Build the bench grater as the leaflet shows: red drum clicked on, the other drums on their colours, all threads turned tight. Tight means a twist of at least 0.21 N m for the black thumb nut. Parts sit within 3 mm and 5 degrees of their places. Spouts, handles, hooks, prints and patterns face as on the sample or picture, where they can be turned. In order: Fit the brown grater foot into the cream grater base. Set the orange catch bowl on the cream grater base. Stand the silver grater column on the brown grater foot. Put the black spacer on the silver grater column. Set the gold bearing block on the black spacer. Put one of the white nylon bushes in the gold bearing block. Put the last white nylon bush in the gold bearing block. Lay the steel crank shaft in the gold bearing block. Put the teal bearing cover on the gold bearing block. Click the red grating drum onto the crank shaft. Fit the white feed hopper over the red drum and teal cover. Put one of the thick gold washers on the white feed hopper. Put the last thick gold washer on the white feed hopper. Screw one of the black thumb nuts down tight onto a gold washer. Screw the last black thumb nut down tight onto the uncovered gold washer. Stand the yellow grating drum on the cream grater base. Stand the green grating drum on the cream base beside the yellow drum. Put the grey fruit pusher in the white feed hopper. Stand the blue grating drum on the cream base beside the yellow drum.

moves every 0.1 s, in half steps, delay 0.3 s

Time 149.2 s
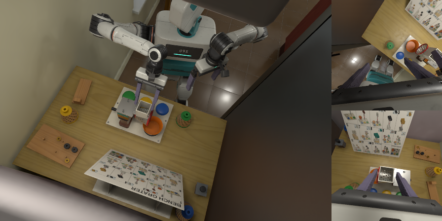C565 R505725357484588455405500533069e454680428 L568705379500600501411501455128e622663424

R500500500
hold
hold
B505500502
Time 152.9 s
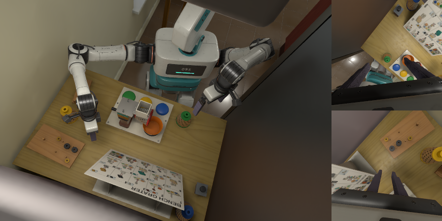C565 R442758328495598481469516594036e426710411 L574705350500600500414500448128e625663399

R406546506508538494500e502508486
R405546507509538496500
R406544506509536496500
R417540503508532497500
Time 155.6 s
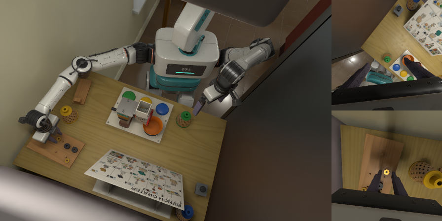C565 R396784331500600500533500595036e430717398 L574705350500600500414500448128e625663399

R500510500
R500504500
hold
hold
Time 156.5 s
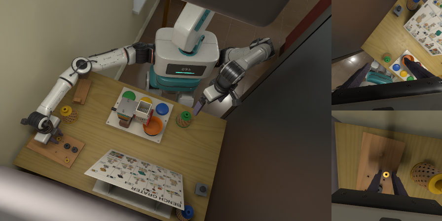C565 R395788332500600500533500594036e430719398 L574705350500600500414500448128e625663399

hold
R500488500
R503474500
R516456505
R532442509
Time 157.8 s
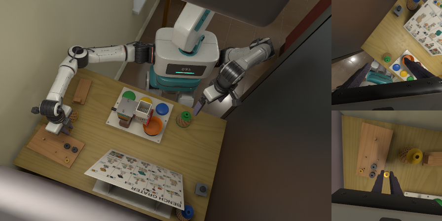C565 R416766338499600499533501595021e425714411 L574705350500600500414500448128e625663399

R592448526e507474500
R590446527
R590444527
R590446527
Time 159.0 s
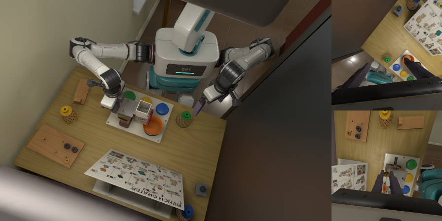C565 R474735356499600500533501595021e431698409 L574705350500600500414500448128e625663399

R500512500
R499506498
hold
hold
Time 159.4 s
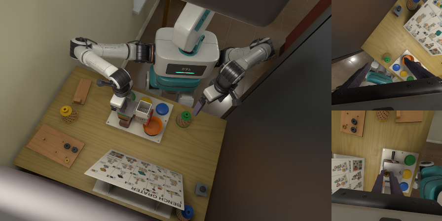C565 R481738358500600500533500595021e432697408 L574705350500600500414500448128e625663399

hold
R500502500
R500504500
R497506500
R496506498
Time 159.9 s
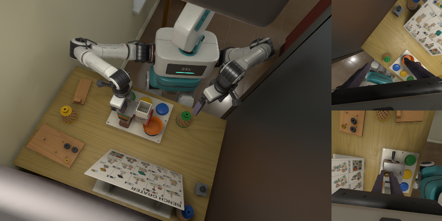C565 R480739357500600500533500595021e432698408 L574705350500600500414500448128e625663399

R497508500498498501500
R500510500
R500510500500500500500
R500510500
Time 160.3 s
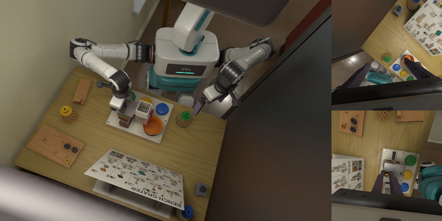C565 R480740357500600500532500595021e431698408 L574705350500600500414500448128e625663399

R500510500
R500508500
R500508500
R500510500
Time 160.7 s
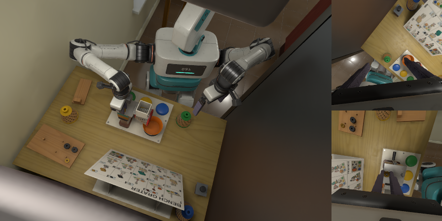C565 R480743357499600500532500595021e431700409 L574705350500600500414500448128e625663399

R500510500
R500506500
R500504500
hold
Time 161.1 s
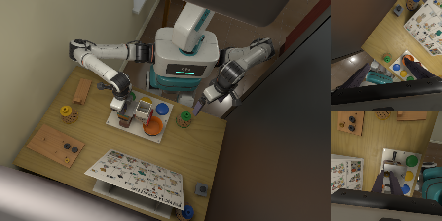C565 R480745357499600500532501595021e430700409 L574705350500600500414500448128e625663399

hold
hold
hold
R500500500500500500511
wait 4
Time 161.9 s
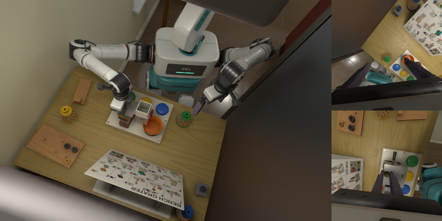C565 R480745357500600500532501595021e430701409 L574705350500600500414500448128e625663399

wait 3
R500496500
R500488500
R500478500
R498470497500502500500
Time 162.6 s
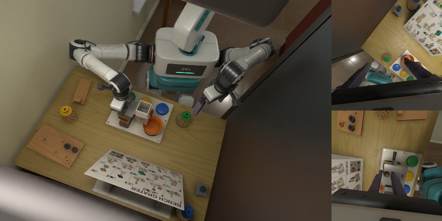C565 R480745357500600500532501595032e430701409 L574705350500600500414500448128e625663399

R485470486498506501500
R469474476497512500505
R453488461493522498500
R438504451492528496500e491512512
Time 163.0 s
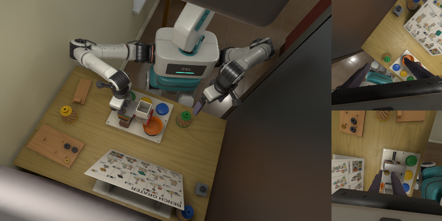C565 R479740357499600499533501594032e431699408 L574705350500600500414500448128e625663399

R429526443490530497500e488518511
R427540440490532497500
R425552441490534497500
R425556441489532496500
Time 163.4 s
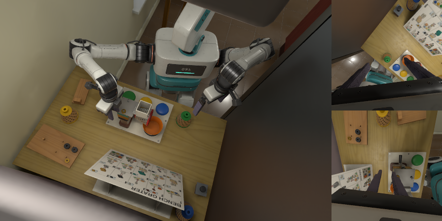C565 R468739348501600495549504587037e430700409 L574705350500600500414500448128e625663399

R427556440491532494500
R427558440491532494500
R427558440491532494500
R425556441491532494500
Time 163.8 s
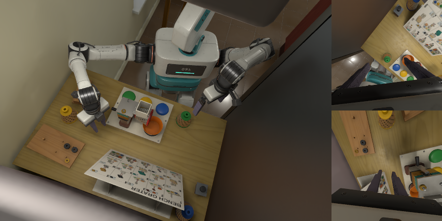C565 R452750334503599488569507572037e427707410 L574705350500600500414500448128e625663399

R427556440490532493500e504510485
R427558440490532493500
R427556440490532493500
R427556440491532492500
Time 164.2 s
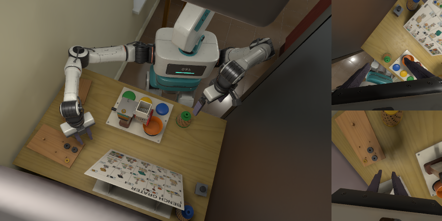C565 R435762321504598481585506553037e427711408 L574705350500600500414500448128e625663399

R435550444491530492500
R445544451491524494500
R461530465492516496500
R478518477496510498500
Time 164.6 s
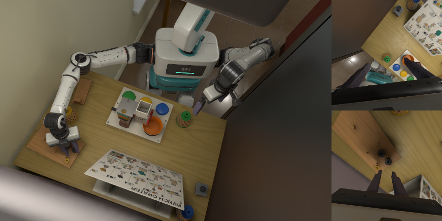C565 R419775309506597475595502530037e430714401 L574705350500600500414500448128e625663399

R492508489497506500500
hold
R499500498
hold
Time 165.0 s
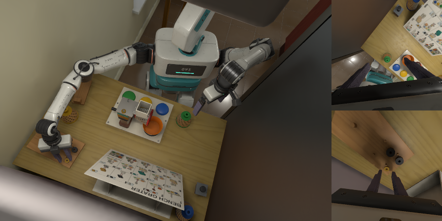C565 R412781302506595471598500519037e433717393 L574705350500600500414500448128e625663399

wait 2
R500502500
R500508500
R500516500
R502522499500500497500
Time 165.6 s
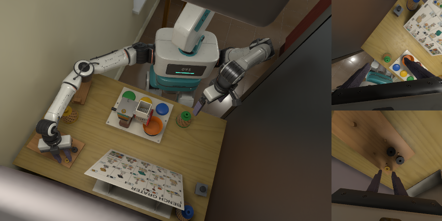C565 R411781302505595470598501519037e433718393 L574705350500600500414500448128e625663399

R502524499
R500524500
R500516500
R500510500
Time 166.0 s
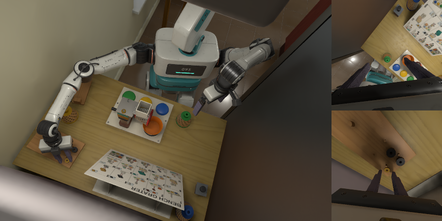C565 R411784302506595470598500519037e433719393 L574705350500600500414500448128e625663399

hold
hold
hold
R500500500500500500474
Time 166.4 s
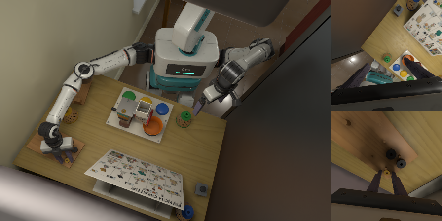C565 R412788302506595470598499519037e433720393 L574705350500600500414500448128e625663399

hold
hold
hold
hold
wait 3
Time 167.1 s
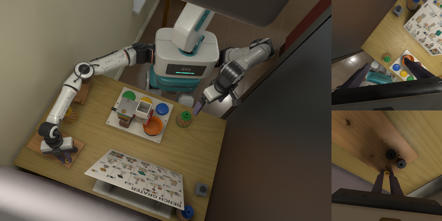C565 R412788302506595470598499519020e433720393 L574705350500600500414500448128e625663399

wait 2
R501490502
R505476506
R518460517
R532448529
R546440541e475472559
R557440552e473482563
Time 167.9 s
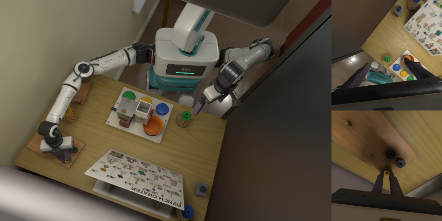C565 R412785302506595470598500519020e433719394 L574705350500600500414500448128e625663399

R565444559e474498562
R564446562502498499500e479504556
R567446562
R568446564
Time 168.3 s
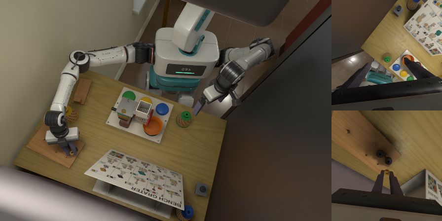C565 R421773311506595469598500519020e427715406 L574705350500600500414500448128e625663399

R567446562
R567446562
R567446562
R567446562
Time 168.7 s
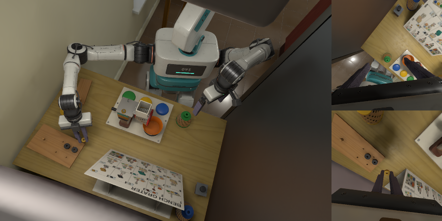C565 R436761325506595469598501519020e423717418 L574705350500600500414500448128e624664399

R567446562
R567448562
R568454564
R568460564
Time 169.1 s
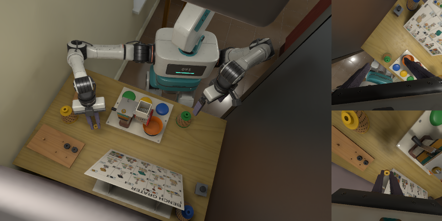C565 R450749338506595469598501519020e421718422 L574705350500600500414500448128e624664399

R571470564e506474501
R571478564e505472504
R568486564
R565494559
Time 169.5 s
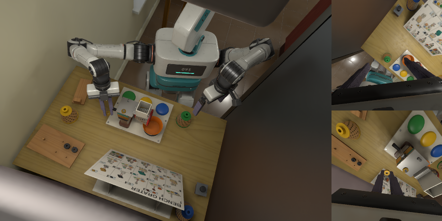C565 R465738352505595469598501519020e422715423 L574705350500600500414500448128e624663399

R555502549
R541508537503498500500
R523512520e501500492
R512512509
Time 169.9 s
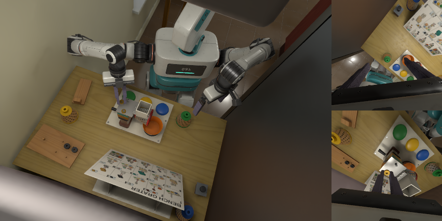C565 R479735366505595469598501519020e423710424 L574705350500600500414500448128e625663399

R504510502
hold
R500502500
hold
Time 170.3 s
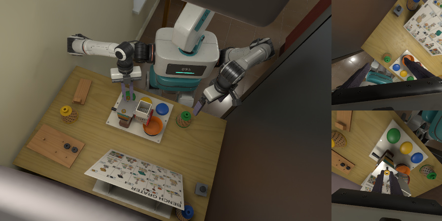C565 R485738371505595469598501519020e423709422 L574705350500600500414500448128e625663399

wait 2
R500502500
R500504500
R499506498499502498500
R499508498
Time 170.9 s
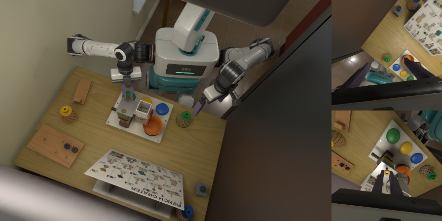C565 R485738371505595470598501520020e423710422 L574705350500600500414500448128e625663399

R500510500
R502512499
R502512499
R500510500
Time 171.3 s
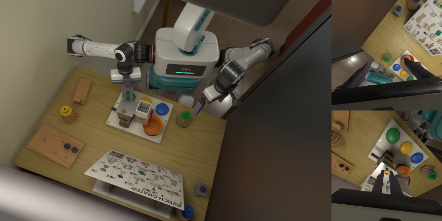C565 R485740371506595469598500519020e423711423 L574705350500600500414500448128e625663399

R500510500
R500510500
R500510500
R500508500
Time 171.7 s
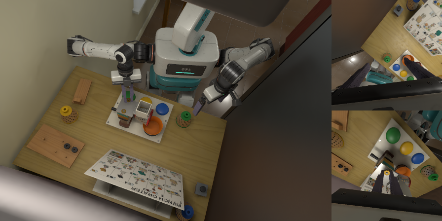C565 R485742371506595469598500519020e422712423 L574705350500600500414500448128e625663399

R500504500
hold
hold
R500500500500500500511
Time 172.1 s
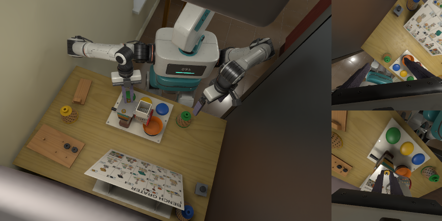C565 R486744371506595469598500519020e422713423 L574705350500600500414500448128e625663399

hold
hold
hold
hold
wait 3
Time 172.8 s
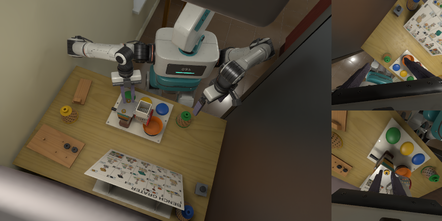C565 R486744371506595469598500519031e422713423 L574705350500600500414500448128e625663399

R500496500
R500488500
R499478498
R496472498501498502500
R488468494501494502500
R476470485502492503512
R461480475504486505500
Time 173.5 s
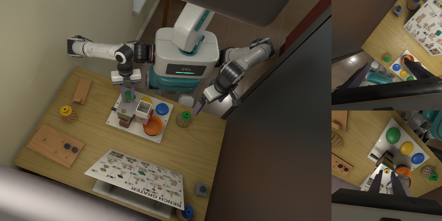C565 R485742370506595469598500519031e422712423 L574705350500600500414500448128e625663399

R448490464505480506500
R436502458506476508500
R428514454507474510500
R424526452507472510500
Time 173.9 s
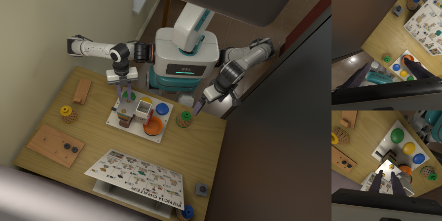C565 R480736367506596471597502526032e423711422 L574705350500600500414500448128e625663399

R423534451506472511500
R424542452504472509500e498510501
R425550451506472508500
R425554451506470508500
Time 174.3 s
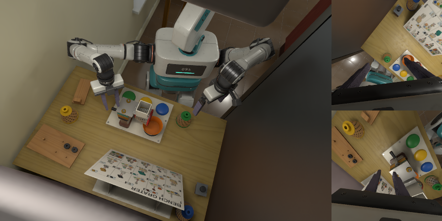C565 R465738357505597478589505545043e422714421 L574705350500600500414500448128e625663399

R424558449506470508500
R423560451506472508500
R423560451508470507500
R424560449506470505500
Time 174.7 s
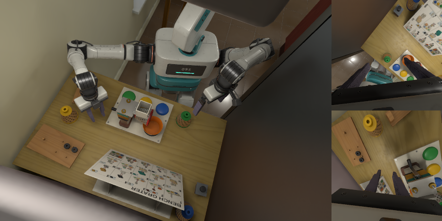C565 R448749347504599485577507564043e422716420 L574705350500600500414500448128e625663399

R423560448505470506500
R423560448506470505500e521488449
R424558449506470505500e527490440
R431552455504474505500e529498435
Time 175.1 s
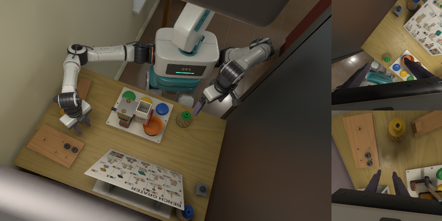C565 R431762336503600492560504580043e424716413 L574705350500600500414500448128e625663399

R441546459504476505500
R459532469502482503500
R474520479501490502500
R486508488500496503500
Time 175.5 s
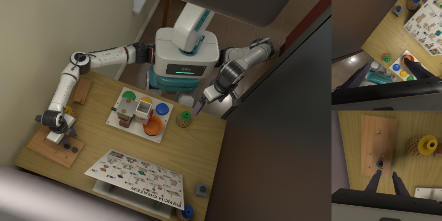C565 R415775326502600499542501591043e430714400 L574705350500600500414500448128e625663399

hold
hold
hold
hold
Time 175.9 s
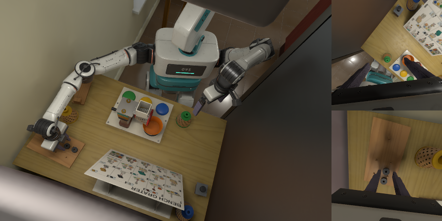C565 R408780322501600501533499594043e435716391 L574705350500600500414500448128e625663399

hold
hold
R502500499
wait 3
R500504500
R500508500
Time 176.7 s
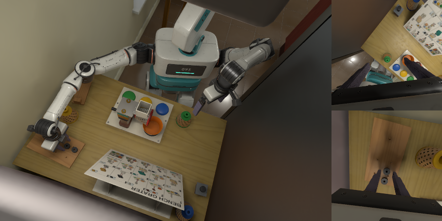C565 R408779321500600500533500594043e435716391 L574705350500600500414500448128e625663399

R500518500
R500526500
R499530498
R499528498
R500520500
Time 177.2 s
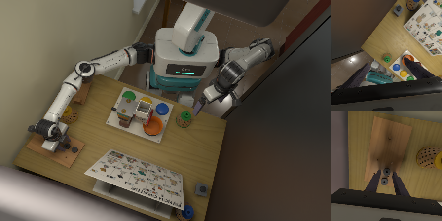C565 R408781321500600500533500594043e435717391 L574705350500600500414500448128e625663399

R500512500
hold
hold
R498500501500498500474
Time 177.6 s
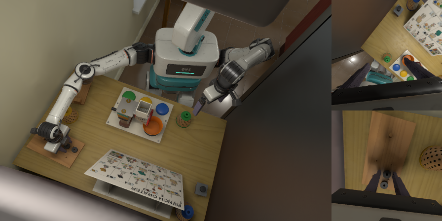C565 R408787321500600500533500594043e434719391 L574705350500600500414500448128e625663399

hold
R500500500
hold
hold
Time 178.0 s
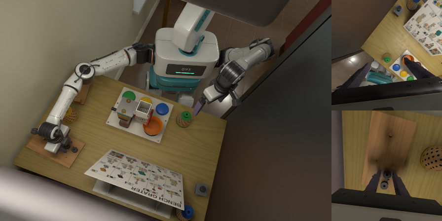C565 R408788321500600500532500595043e434719391 L574705350500600500414500448128e625663399

hold
hold
hold
R500488500
